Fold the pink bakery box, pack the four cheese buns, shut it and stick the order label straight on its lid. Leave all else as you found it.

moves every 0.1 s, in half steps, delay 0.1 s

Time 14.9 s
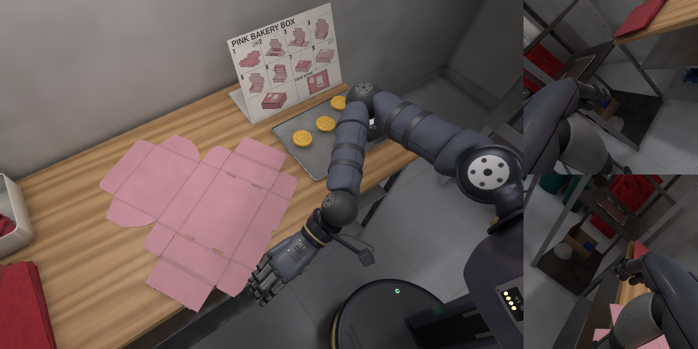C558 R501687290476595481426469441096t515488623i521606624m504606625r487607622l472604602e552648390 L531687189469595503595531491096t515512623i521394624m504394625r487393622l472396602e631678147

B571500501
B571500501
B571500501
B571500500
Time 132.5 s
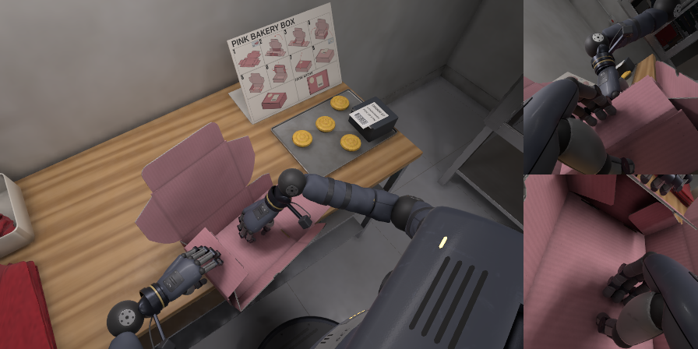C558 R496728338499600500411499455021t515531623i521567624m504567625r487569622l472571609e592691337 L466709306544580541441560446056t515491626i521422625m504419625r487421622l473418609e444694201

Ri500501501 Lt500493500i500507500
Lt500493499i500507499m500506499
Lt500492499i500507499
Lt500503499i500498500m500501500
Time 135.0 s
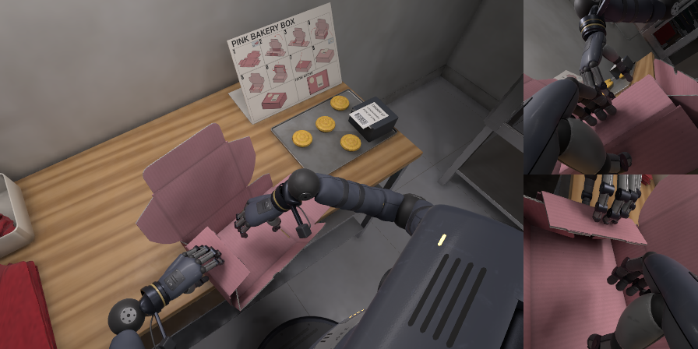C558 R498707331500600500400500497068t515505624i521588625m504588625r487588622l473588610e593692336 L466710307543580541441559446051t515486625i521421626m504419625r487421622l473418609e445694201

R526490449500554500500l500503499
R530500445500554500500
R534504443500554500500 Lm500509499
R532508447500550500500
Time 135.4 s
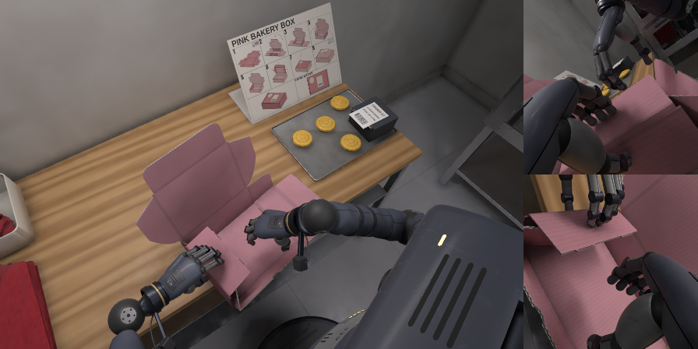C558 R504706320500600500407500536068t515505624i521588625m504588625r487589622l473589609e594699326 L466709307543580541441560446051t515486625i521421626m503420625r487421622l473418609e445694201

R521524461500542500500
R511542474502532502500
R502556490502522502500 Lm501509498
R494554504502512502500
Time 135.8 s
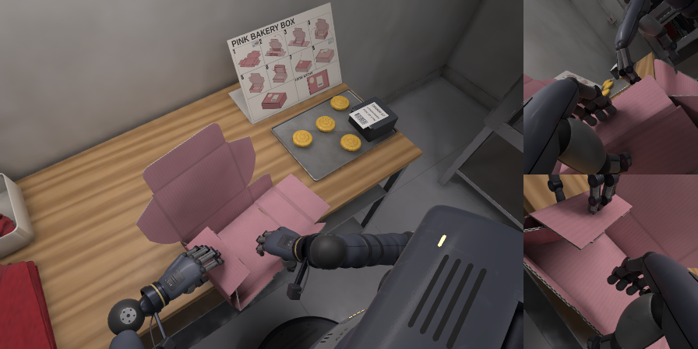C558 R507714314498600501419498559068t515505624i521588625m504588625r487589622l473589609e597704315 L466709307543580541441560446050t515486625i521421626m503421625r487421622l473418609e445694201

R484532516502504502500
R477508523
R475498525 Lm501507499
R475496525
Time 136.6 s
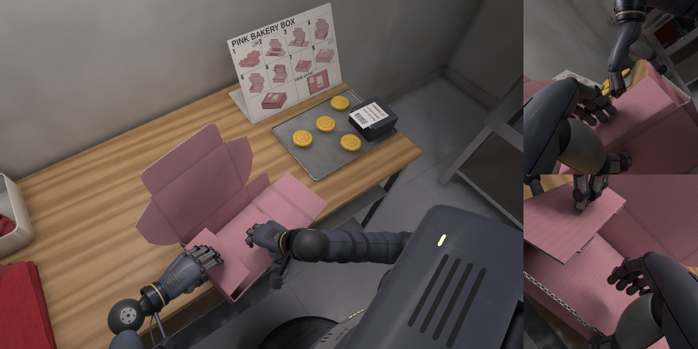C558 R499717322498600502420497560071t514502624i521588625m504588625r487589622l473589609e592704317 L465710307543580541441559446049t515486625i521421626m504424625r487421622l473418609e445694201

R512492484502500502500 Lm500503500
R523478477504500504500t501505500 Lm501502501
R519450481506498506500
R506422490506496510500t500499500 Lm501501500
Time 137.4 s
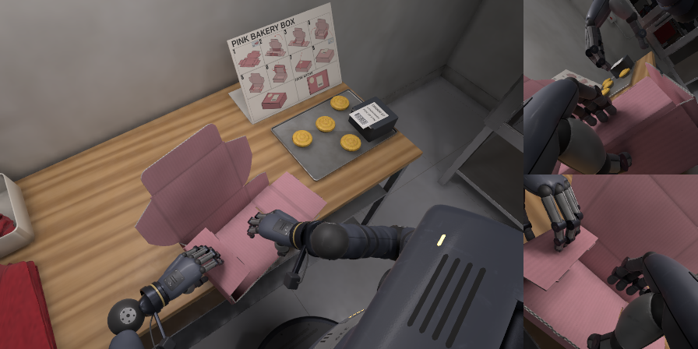C558 R500690321485598511419481556067t515506625i521588625m504588625r487589622l473589609e583701323 L465710307543581540441559445049t515486625i521421626m504424625r487421622l473418609e444694201

R469402537510496512500e431466544 Lm500499500
R467406539510498512500e442450562
R461412543508498512500e456432575 Lm500498501
R453422551506496510500e468426573 L502500502
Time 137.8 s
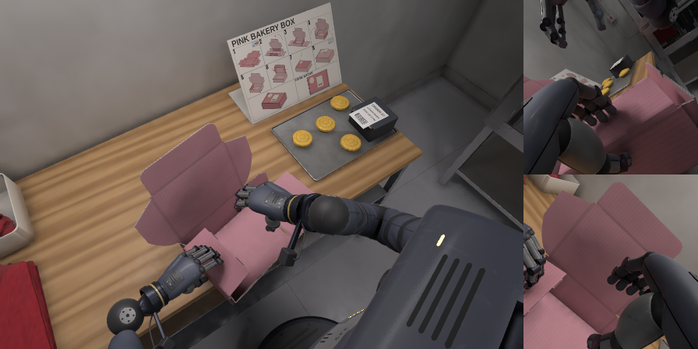C558 R492669330475596516420471552067t515506625i521588625m504588625r487589622l473589609e570690336 L465709307543581540441559445049t515486625i521421626m504423625r487421622l473418609e444694201

R442432558504496508500e466436555 Lm500498501
R436436562504496508500e473434549 Lm500498500
R434438564504496508500e477434543 L500500500m500498500
R444446556504498506500e477448529
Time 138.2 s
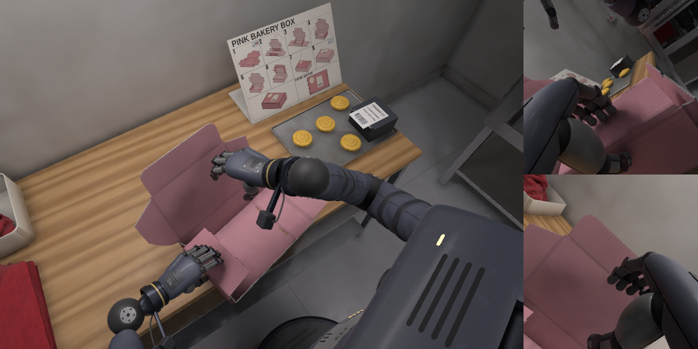C558 R478655343470594518420465549067t515506625i521588625m504588625r487589622l473589609e563675348 L465709307543581540441559445050t515486625i521421626m504421625r487421622l473418609e444694201

R469472531 Lt500499500
R492492510502500502500
R500500500
hold
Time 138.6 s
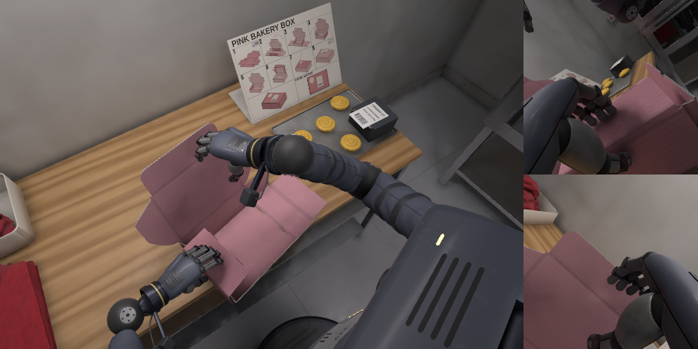C558 R474651347469593519421463548067t515506625i521588625m504588625r487589622l473589609e561672349 L465709307543581540441559445050t515486625i521421626m504420625r487421622l473418609e444694201

hold
hold
R502502500
hold
hold
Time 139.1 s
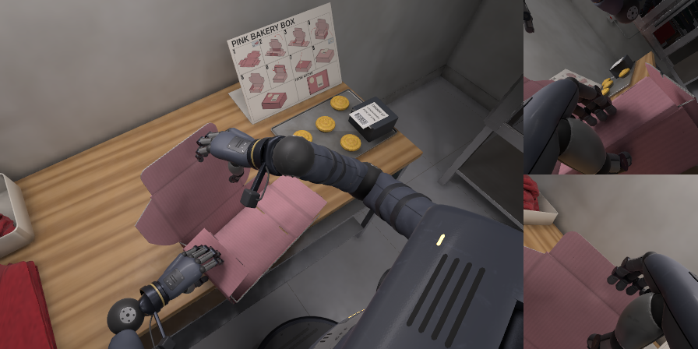C558 R474651347468593519421463548067t515506625i521588625m504588625r487589622l473589609e561672349 L465709307543581540441559445050t515485625i521421626m504420625r487421622l473418609e444694201

hold
R467490523500494500500e496474514 Lm500501500
R437480548500488502500e489452524
R426490566500486502500e485460518
R432510566500488500500e490472512
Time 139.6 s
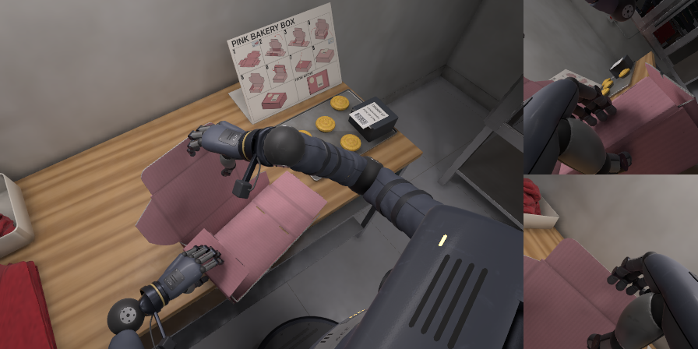C558 R468649352467593518419463545067t515506625i521588625m504588625r487589622l473589609e560667352 L466709307543581540441559445050t515485625i521421626m504421625r487421622l473418609e444693201

R448528553500490500500e498488506
R467542537500494502500
R485554520
R498556504
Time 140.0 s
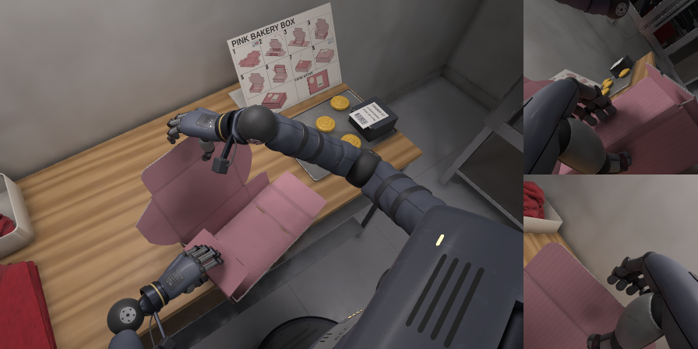C558 R456656363466593515416463539067t515506625i521588625m504588625r487589622l473589609e560666352 L465709307543581540441559445050t515485625i521421626m504420625r487421622l473418609e444694201

R512532488
R525502475500496500500
R543486457500488500500
R560486444500480500500 Lm499501500
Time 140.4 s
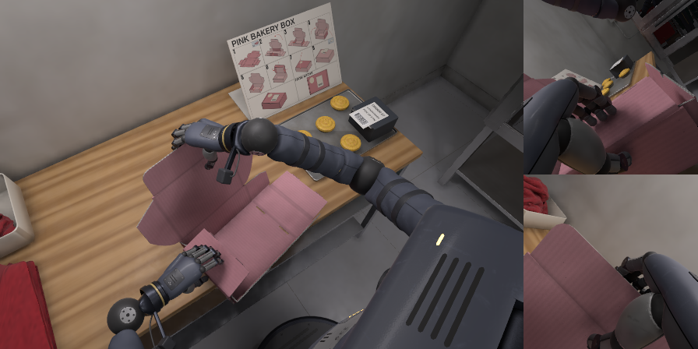C558 R459660360465593515415463537068t515506625i521589625m504588625r487589622l473589609e565669352 L465709307543581540441559445050t515485625i521421626m504421625r487421622l473418609e444694201

R568488436500476500500i500499501
R568490434500476500500
R560496438500480500500 L500500500m500501500
R549500449500484498500
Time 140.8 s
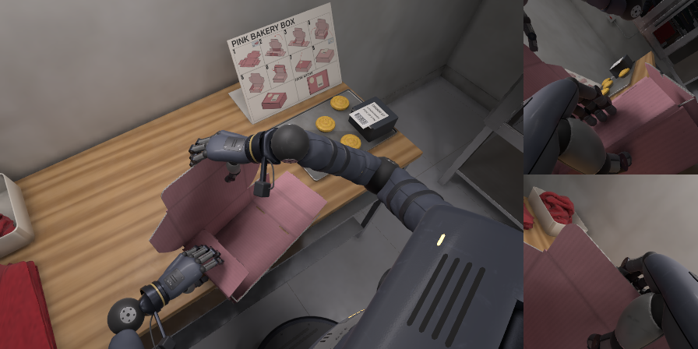C558 R473658346463592509410461522067t515506625i521588626m504588625r487589622l473589609e575672353 L465709307543581540441559445050t515486625i521421626m503421625r487421622l473418609e444694201

R529502471498490498500 Lt500500499
R510500490
Lt499500499m501500500
Ri501500499
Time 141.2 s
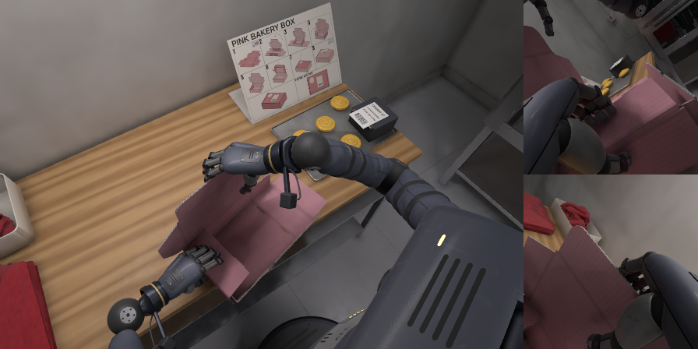C558 R479658340463593507409462517067t515506625i521588626m504588625r487589622l473589609e578673353 L465709307543581540441559445050t515486624i521421626m504422625r487421622l473418609e444694201

hold
Lt500500501
hold
R500498500
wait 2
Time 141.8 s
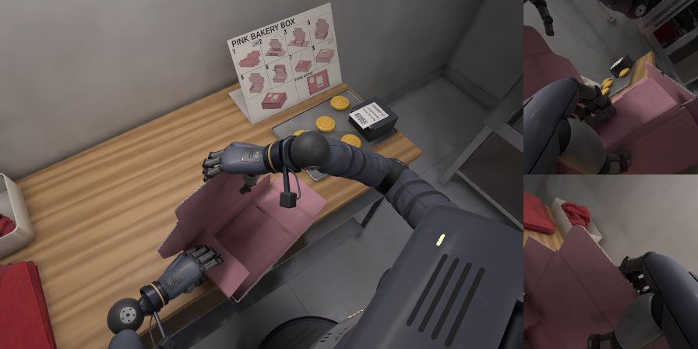C558 R478658341463593506409462517067t515506625i522588625m504588625r487589622l473589609e578673353 L465709307543581540441559445050t515486625i521421626m504421625r487421622l473418609e444694201

Ri499500500 Lm499499500
hold
Ri499499501 L504504502494498506500
L508510502486496516500
L512514504479494521500
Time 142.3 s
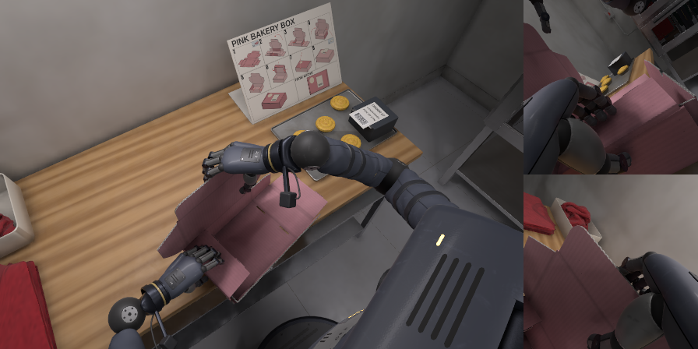C558 R478658340463593506409462517067t515506625i520588626m504588625r487589622l473589609e578673353 L466710307538585536439553441050t515486625i521421626m503420625r487421622l473418609e442692201

L514518504477494523500m501501500
L512520506477496523500
Ri501500500 L510524506477498523500
L508526506477498521500
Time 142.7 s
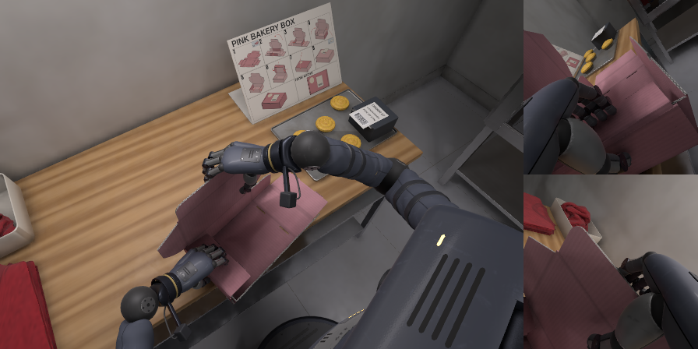C558 R478658340463593506409462517067t515506625i521588626m504588625r487589622l473589609e578673353 L468715308522595522433531432050t515486625i521421626m504421625r487421622l473418609e437690206

L506528506477500521500
L504524504484500516500
L502516500492500508500m500502501
Ri500500499 Li500501500
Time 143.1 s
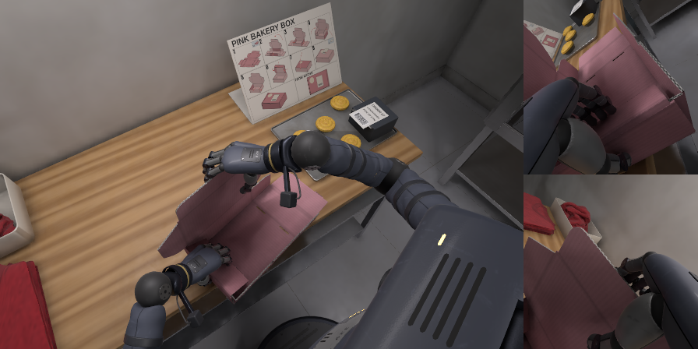C558 R479658341463593506409462517067t515506625i521588626m504588625r487589622l473589609e578673353 L468718309511599512431516429051t515486625i521420626m504419625r487421622l473418609e436690211

Lt500499499i500502499
L498510498m500504500
L498512498t500495500i500501500m500501500r500505500l500505500
L496518496t501492499i500504500m500502499r500504500
L494522494m500502500
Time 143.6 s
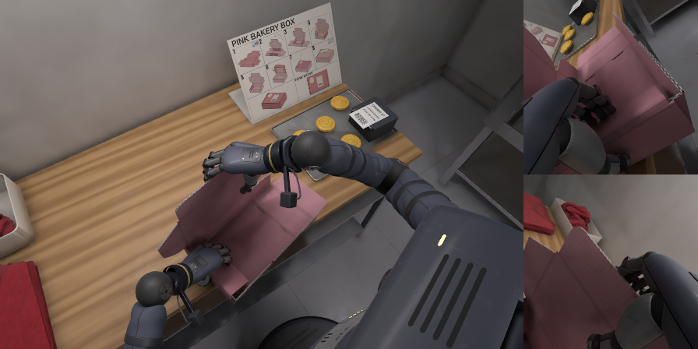C558 R479658340463593506409462517067t515506625i521588625m504588625r487589622l473589609e578673353 L468718309511599512431516430051t515486624i521420625m504419625r487421622l473419609e436690211

Ri500500501 L492524492m500503500r500501500
L492528492t500495500i500505500m500504500
Ri500499501 L492530492i500505500m500504500r500501500
L490534490
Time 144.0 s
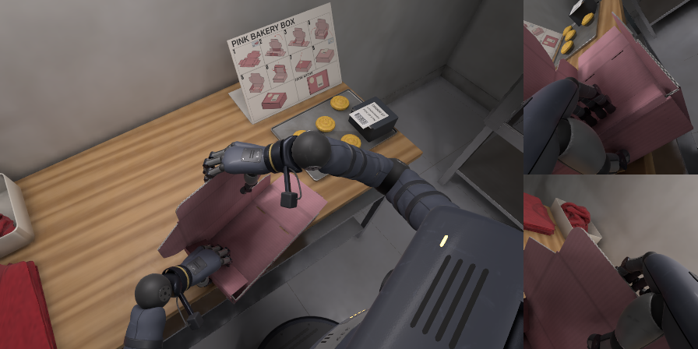C558 R479658340463593506409462517068t515506625i521589626m504588625r487589622l473589609e578673353 L468719308512598514431518430049t515482624i521419625m504417625r487421622l473423609e436690210

L488538490
L488540490r500501500
Ri500498500 L488540488492500502500r500501500
L486538488
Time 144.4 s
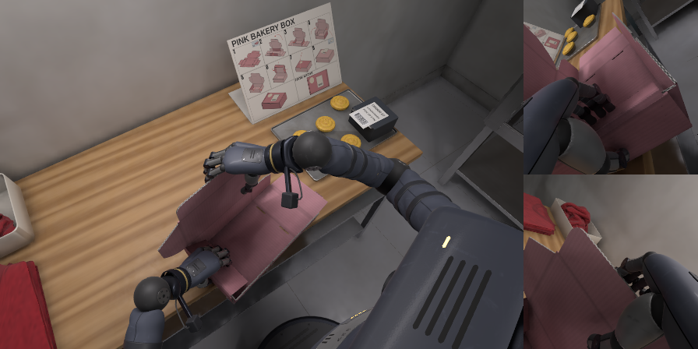C558 R479658340463593507409462517068t515506625i521589626m504588625r487589622l473589609e578673353 L468720308513598515431520430050t515481624i521417625m504415625r487419622l473423609e436690209

L486536486492500502500r500501500
Ri500499499 L486536486r500501500
L484534486492498504500r500501500
L484532486r500501500
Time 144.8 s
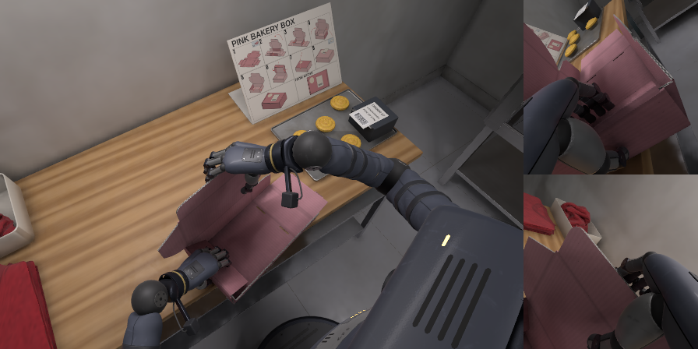C558 R479658340463593506409462517067t515506625i521587625m504588625r487589622l473589609e578673353 L467720307515597517432523431051t515479624i521413625m504412625r487416621l473423609e436689206

L486530486490500504500r500501500
hold
Ri500501501
hold
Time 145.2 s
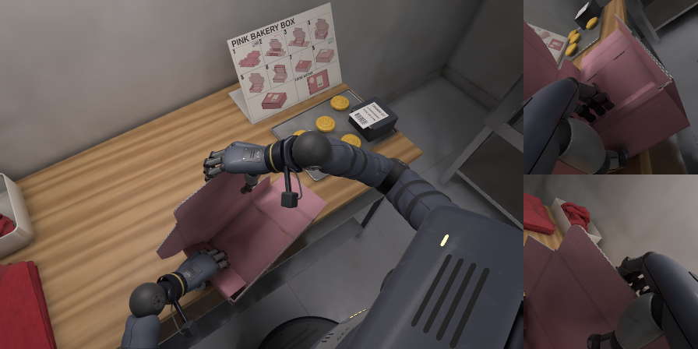C558 R479658340463593506409462517068t515506625i521589625m504588625r487589622l473589609e578673353 L466721307515597517432523430051t515479624i521413625m504412625r487415621l473423609e436689206

hold
hold
R492482504t500503500i500501500m500496500r500496500l500497500 L494522494494500504500
R488462510t500510500m500488500r500488500l500490500 L496516496496500502500t500501500i500509500m500508500l500498500
R484454510t500510500m500488500 L498510498t500506500i500507500m500507500r500502500l500495500
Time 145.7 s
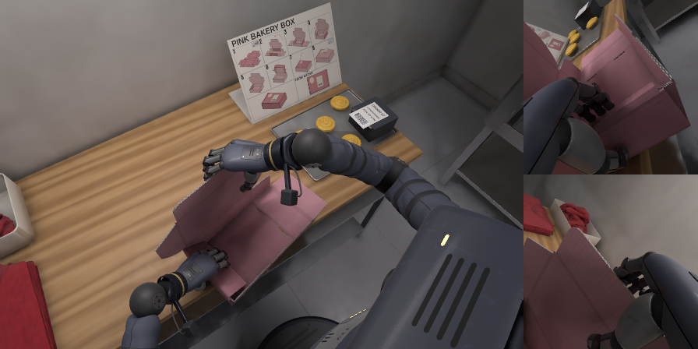C558 R479655341463593506409462517066t515507625i521589626m504586625r487587622l473586610e577672353 L466721307515597517432523430051t515479624i521414625m504413625r487415621l473423609e436689206

R486460506t500510500i500501500m500489500r500488500 L498506500498500500500t500508500i500505500m500506500r500503500l500494500
R496476488500512498500t500508500m500495500r500495500l499500499 Lt500507500i500503501l500495500
R507492468502524498500t500502500m500497500r500496500l499496500 L498506500i500503501
R513504450502530498500t500503500i500501500m500501500 L494506506496504502500i500504501m500505500
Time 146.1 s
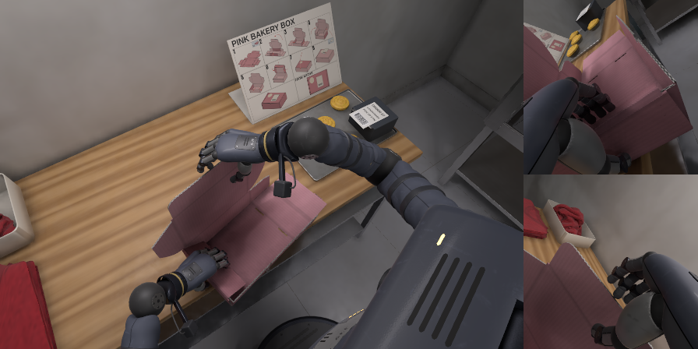C558 R477648339464593510410463525048t515519625i521590626m504574625r487574622l472579609e570666355 L466720307516597517432524430056t515487624i521416625m504416625r487417621l473417609e437689206

R514512444502534496500t500505499i500496500m500497500r500502500l500499500 L490506516496508502500
R514514444500536496500t501517496i500490500m500495499 L485508522498508502500m499505500
R514514444500536496500t500501500i500494500m500499500r500499500l500499500e444474494 L485506524498508502500i499503500
R514516442502534496500i500489500r500498500l500498500e444452500 L487504524498508502500
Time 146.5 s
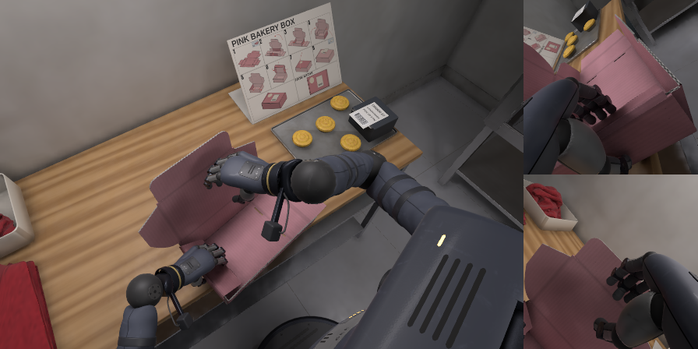C558 R481651327470594519419465547032t516530623i521583626m504570625r487575622l472577609e559663353 L464721311516598515428522434055t514489624i521419626m504419625r487418621l473416609e435690212

R512522444502532498500t500495501i500499500m500501500e448436504 L489502522498510502500
R504538448500524498500t501510497i500494499m500497499e458426507 L487502522498510502500t501498500i500501500m500501500
R493556452500516498500t500498500i500496500m500501500e466428507 L487502524500508500500t501497501
R483574457498510498500i500495500e468472493 L489502524500508500500
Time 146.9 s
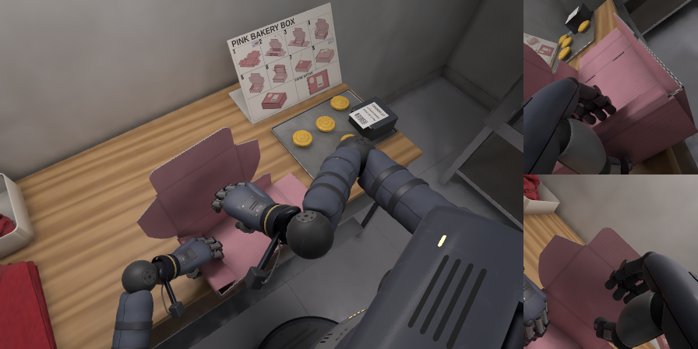C558 R482657317475594525428465560031t516529623i521578625m504570625r487573622l472575609e552653354 L462721315516598513424520438055t515490624i521420626m504420625r487418621l473416609e434689218

R477586459i500495500m500502501e473520479 L489502524500508502500t501496500i500500499m501500500
R475592457e475544471 L489502524498510502500
R475594459e477546469 L489502524498510500500t500496499
R473594461 L489502524500508500500t500496500i500500501m499500500
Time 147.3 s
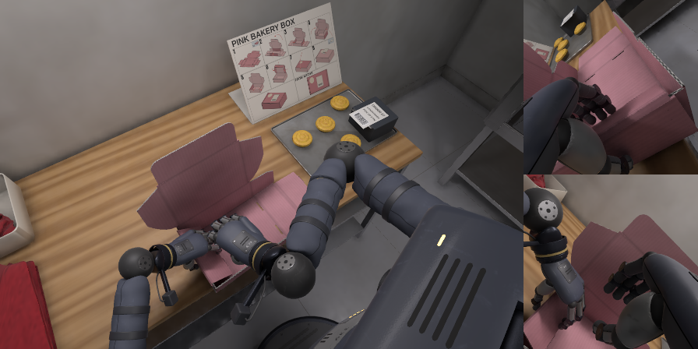C558 R477678307476594525430466562036t515522624i521573625m504573626r487573622l472575609e544655349 L459721320516598511419519444055t516489624i521419625m505419625r487418621l473416609e434689227

R473590465 L489500522500508500500m499500500
R475582479 L494500514t499496500
R474576495e500526486 Lt499496500i500501500
R474572505e504520490
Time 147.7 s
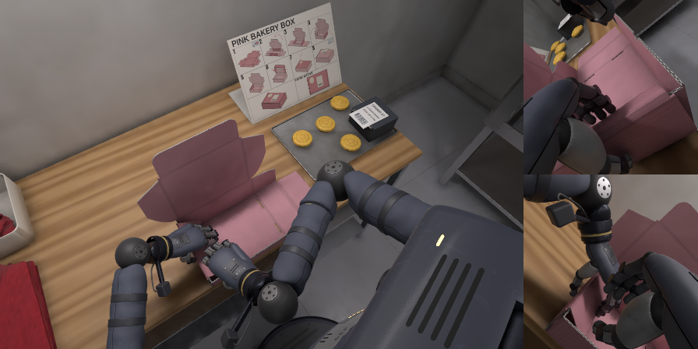C558 R471696302477594525430466562036t515521624i521572625m504572626r487573622l472575609e542664344 L458721323516598510417519447055t515488625i521418626m504418625r487418621l473416609e434688231

R476566509e506520492
R486540508
R496512504 Li500501499
R500500500
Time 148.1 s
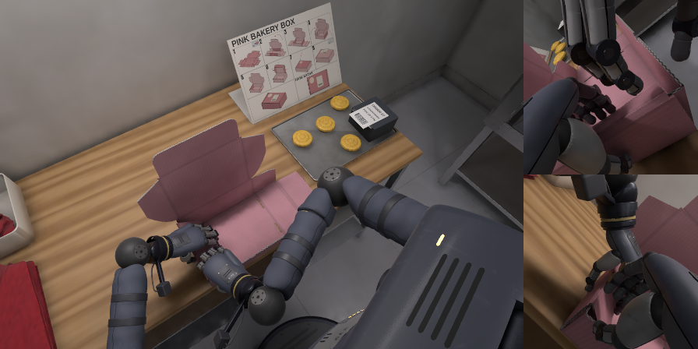C558 R468705303477594525430466562036t515521624i521572625m504572626r487573622l472575609e543666343 L458721323516598510417519447055t515488625i521418625m504418625r487418621l473416609e434688231

Lm501501501
R500502500
R500514500
R500526500 Lm500501500
R502526500 Li501501501
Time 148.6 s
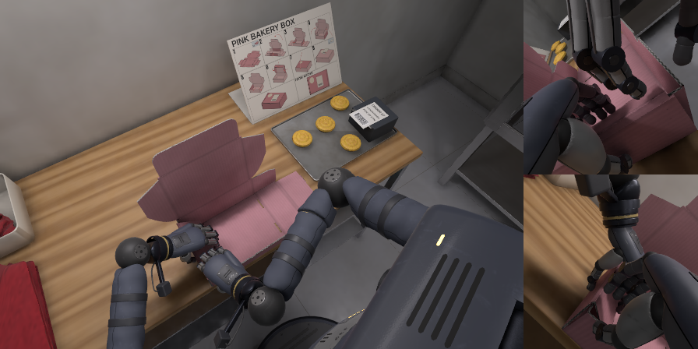C558 R467708303476594525430466562036t515521624i521572625m504572626r487573622l472575609e543668342 L458721323516598510417519447055t515488625i521418625m504418626r487418621l473416609e434688231

R504520500
R504518502 Lt499496499
R504524504 Li500502500
R502524504500500496500 Lm500501499
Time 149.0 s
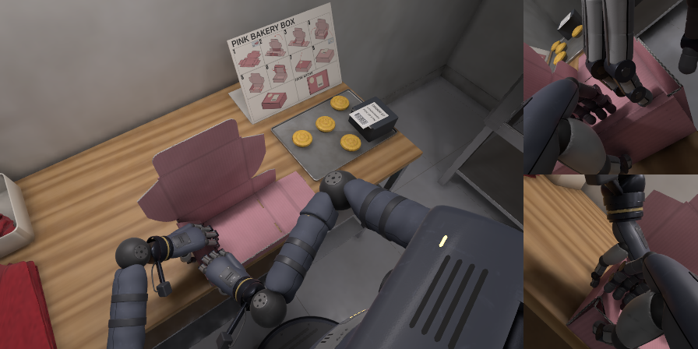C558 R468710303474593525430464562037t515521624i521574625m504572626r487573622l472575609e544669342 L458721323516598510417519447055t514488624i522418626m504418626r487418621l473416609e434688231

hold
Ri500496501 Lt501496500
hold
R500518506i500495501 Li499501500
R500508506
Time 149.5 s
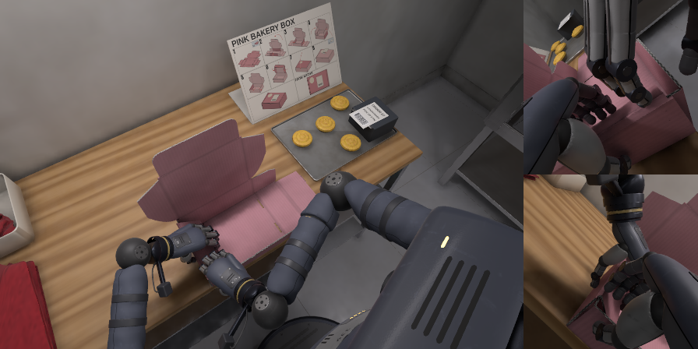C558 R468710303474593526430463561038t515521624i521575626m504572626r487573622l472575609e544669342 L458721323516598510417519447055t514488624i521419625m504418625r487418621l473416609e434688231

R502498506i500495500e498490504 Lt502496500
R506502508i500495500e502490508
R510508508 Li500501500
R510516506i500497499 Lt501496500
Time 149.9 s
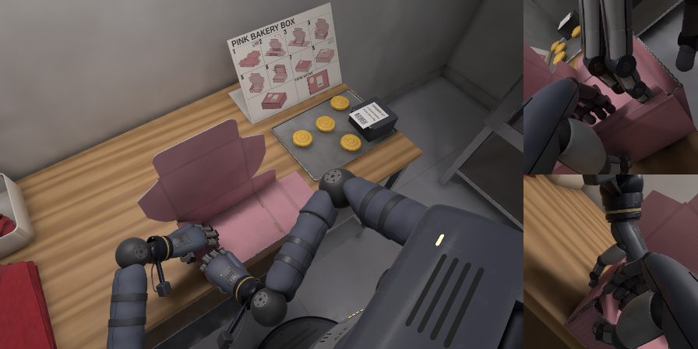C558 R469709304475593525430465562037t515521624i522573626m504572626r487573622l472575609e544668343 L458721323516598510417519447054t515488624i521418626m504418625r487418621l473416609e434688231

R506522506 Lm500501501
R506526508
R506530508i499494499 L498502502t501497500
R504530508i498493499
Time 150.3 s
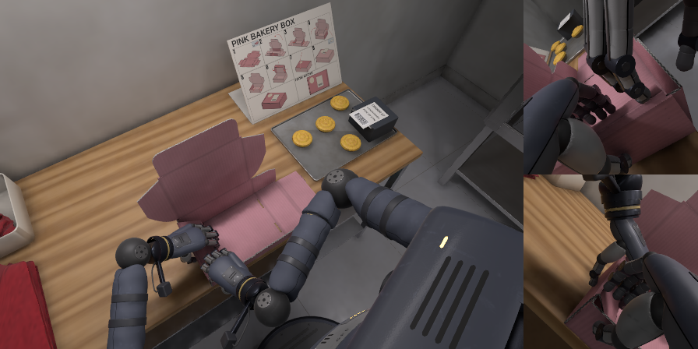C558 R469710303473593526430463561038t515521624i522576625m504572626r487573622l472575609e545669343 L458720323516598510417519447054t515487624i521418626m504418626r487418621l473416609e434688231

hold
Ri498491500 Lm500502499
R504528510i499490500 Lt501498500i500502499
R504526510498502492500t500504500i499493500m500495500r500495500l500496500 L498496502
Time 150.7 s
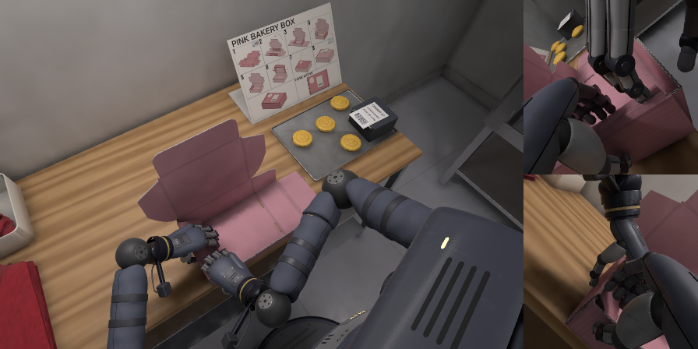C558 R469710303472593526430462561038t515521624i521576625m504572626r487573622l472575609e545669343 L458721323516598510417519447054t515487624i521418625m504418625r487418621l473416609e434688231

R500520510502502496500t500505500i500487500r500494500l500495500 L494470504
R494512510508502502500i500488500m500494500r500494500l500495500 L486442506i501501500
R494510510512502506500t500504500i500494500m500495500r500495500l500495500 L472430501498498496500t500499500m499500500
R496512508512502510500t500501500i499493499 L456436491494494490500t499501500i500499501m500499500
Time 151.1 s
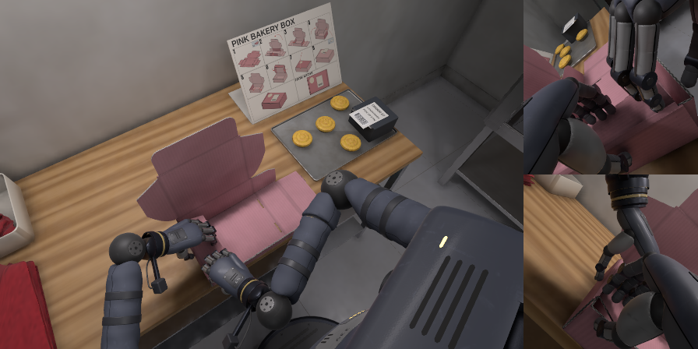C558 R468710304467589532433455559028t515525624i522569626m504566626r487566622l472569609e545670342 L455710323517598510418520447051t516486624i521420625m504420625r487418621l473416609e430685232

R496512506514502512500t501511498i499492498m500498499r500495500l500494500e502516490 L435462478492492486500t499502500
R496510506514502512500t501515496i499490497m500498498e510526488 L417488470492490484500
R498508504508500506500t501508498i499494498m500500499e510520490 L409506465492488484500
Rt501502499i500496499m500501500 L407514467492486486500
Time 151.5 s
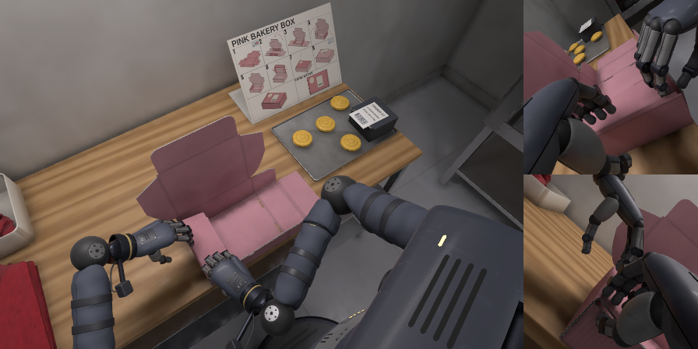C558 R467710305460583539438444555018t515532623i521567625m504563624r487562622l472564609e546673340 L439705317528596506425526439054t515487624i521419626m504418625r487418621l473416609e426681228

L410524489488484486500
R500506504500502500500 L416534514484482484500
L427544540483482481500
R500506504500500498500 L438546558483482481500
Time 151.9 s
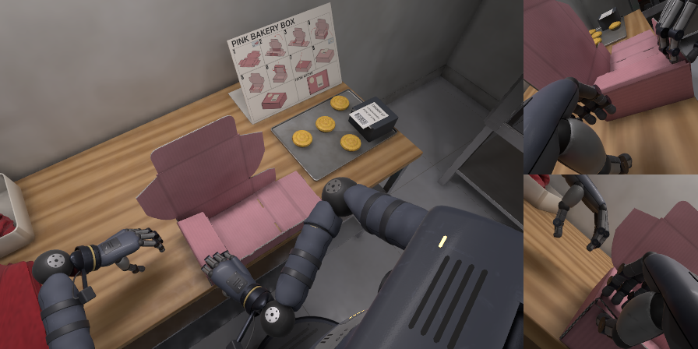C558 R467710305459582540439443555021t515531623i522568625m504564624r487562622l472563609e546674340 L421712318539592501437528428054t515487624i521419626m504418625r487418621l473416609e425678236

L462536569484484486500
L484526572486486488500
L504518570488490490500
L532512561490492494500
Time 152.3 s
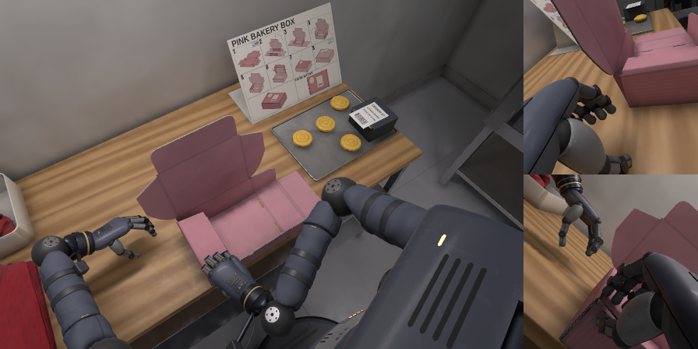C558 R467710305459582540438443554021t515531623i522568625m504564625r487562622l472563609e546673340 L417718332550586497448527419054t515487624i521419626m504418625r487418621l473416609e428670259

L557506552492492498500
L571504542494494500500
L565500532498496500500
L540500517
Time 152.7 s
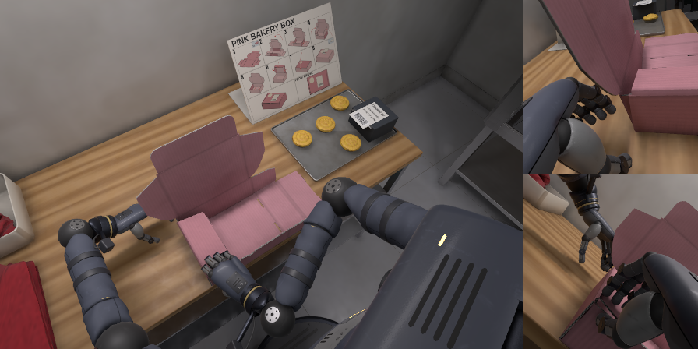C558 R467710305459582540438443554021t515531623i522568625m504565625r487562622l472563609e546673340 L429718341551586495452524416054t515487624i521419626m504418625r487418621l473416609e432673260

hold
hold
L498502500
hold
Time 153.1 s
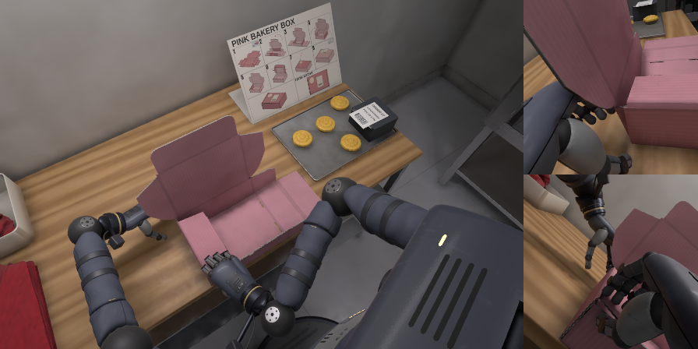C558 R467710305459582539438443554021t515531623i522568625m504565625r487562622l472563609e546673340 L432718342551586495452524416054t515487624i521419626m504418625r487418621l473416609e433676259

L500502500
L504502494
L506500486
Re506510498 L508500484500498500500
R500510504 L510500486
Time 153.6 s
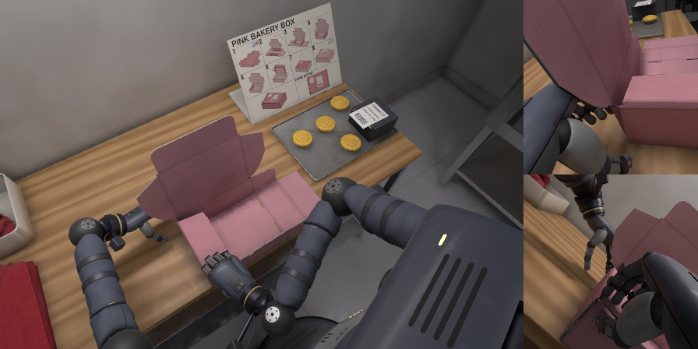C558 R467710305459582539438443554021t515530623i522568625m504565625r487562622l472563609e546674340 L433718340551586496452524416054t515487624i521418626m504418625r487418621l473416609e433679255

R502512504e516520494 L506500492
R504516506e520522495
R504522508e518520495
R502524508e516518494
